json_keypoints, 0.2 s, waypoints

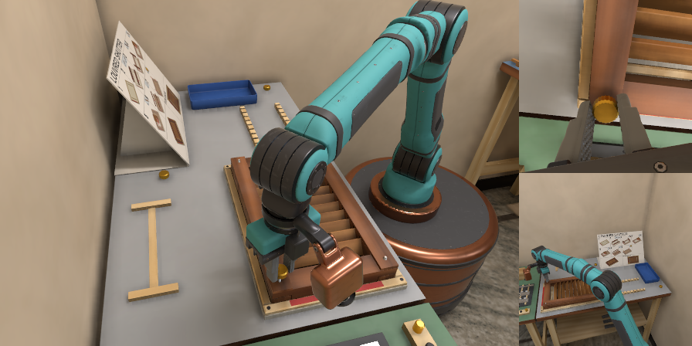R 687 580 83, 0 0 -100, -91 -42 0, 25. Camera 793 966 607, -13 -77 -62, -99 16 2
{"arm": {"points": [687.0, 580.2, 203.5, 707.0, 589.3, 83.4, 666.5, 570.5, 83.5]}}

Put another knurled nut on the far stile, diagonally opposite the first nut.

{"arm": {"points": [686.9, 582.8, 199.8, 695.8, 586.4, 79.7, 677.7, 577.9, 79.8]}}
